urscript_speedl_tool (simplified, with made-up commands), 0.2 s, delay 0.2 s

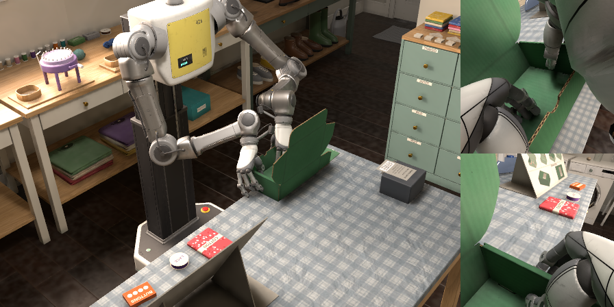R 65 1151 1541, 40 90 -19, -56 7 -83, 4, tips 17 40 131, 26 62 134, 6 60 133, -10 102 132. L 122 1155 1691, -24 97 3, -20 -8 98, 84, tips 11 -1 134, 25 -101 135, 7 -103 134, -10 -102 130. Base. Camera 2059, -2 55 84, 100 4 0

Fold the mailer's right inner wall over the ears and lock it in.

right: speedl(in_tool([0.016, -0.036, -0.006, 0.00, 0.00, 0.00]), a=5)
right: rq_move(254)
right: set_thumb([-0.001, 0.006, -0.003])
right: set_index([0.000, 0.000, 0.000])
right: set_middle([0.000, 0.000, 0.000])
right: set_ring([0.006, -0.011, -0.001])
left: speedl(in_tool([-0.020, 0.023, -0.043, 0.00, 0.00, 0.00]), a=5)
left: rq_move(55)
left: set_thumb([0.000, 0.003, 0.005])
left: set_index([0.000, 0.000, 0.000])
left: set_middle([0.002, 0.005, 0.001])
left: set_ring([0.000, 0.000, 0.000])
set_base([0.000, 0.000, 0.00])
